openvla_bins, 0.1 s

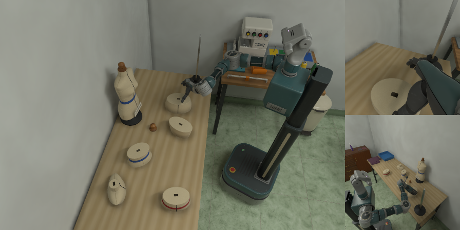R 59 -140 1640, -58 50 65, 5 -77 64, 96, tips 15 -32 111, 21 124 112, 4 125 113, -13 125 109, -29 120 89. Base. Camera 2113, 0 -63 -78

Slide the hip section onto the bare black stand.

128 131 132 128 128 128 255 128 129 129 128 128 128 128 128 128 128 128 128 128 128 128 128 128 128
